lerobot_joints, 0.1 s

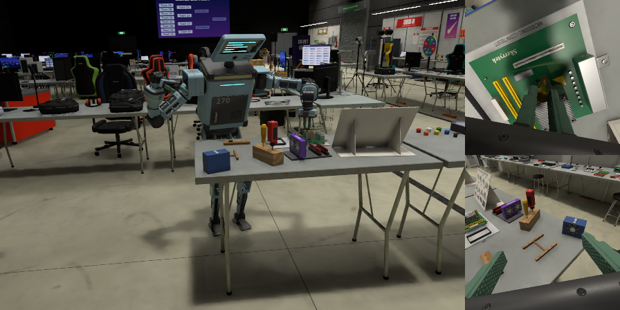R joints 16 46 70 141 -74 88 -15, 319 -388 356, 78 50 -36, 59 -79 18, 110. L joints 99 67 -81 103 -97 86 167, 479 388 88, 1 0 -100, 76 65 0, 17. Torso joints 424. Base. Camera 2366 -804 611, -90 32 -30, 35 94 -2
{"right_j1.pos": 15.7, "right_j2.pos": 45.9, "right_j3.pos": 69.9, "right_j4.pos": 141.2, "right_j5.pos": -73.6, "right_j6.pos": 88.2, "right_j7.pos": -14.9, "right_grip.pos": 100, "left_j1.pos": 99.2, "left_j2.pos": 66.7, "left_j3.pos": -80.9, "left_j4.pos": 103.1, "left_j5.pos": -97.1, "left_j6.pos": 85.9, "left_j7.pos": 166.9, "left_grip.pos": 15, "t1.pos": 424.2, "forward.pos": 0.0, "left.pos": 0.0, "turn_left.pos": 0.0}

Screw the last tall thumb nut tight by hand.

{"right_j1.pos": 15.7, "right_j2.pos": 45.9, "right_j3.pos": 69.8, "right_j4.pos": 141.2, "right_j5.pos": -73.6, "right_j6.pos": 88.2, "right_j7.pos": -14.9, "right_grip.pos": 100, "left_j1.pos": 99.2, "left_j2.pos": 66.7, "left_j3.pos": -80.9, "left_j4.pos": 103.1, "left_j5.pos": -97.1, "left_j6.pos": 85.9, "left_j7.pos": 163.4, "left_grip.pos": 0, "t1.pos": 424.2, "forward.pos": 0.0, "left.pos": -0.1, "turn_left.pos": 0.0}
